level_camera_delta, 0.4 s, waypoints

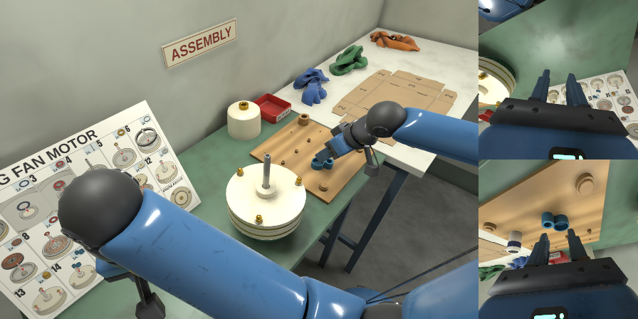R 226 546 562, -28 85 44, -84 0 -54, 37. L -150 442 192, -4 99 14, -96 0 -27, 34. Base. Camera 618, -2 71 71, 100 3 0

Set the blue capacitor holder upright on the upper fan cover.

R512497507495449495500 L500500500 B500500500
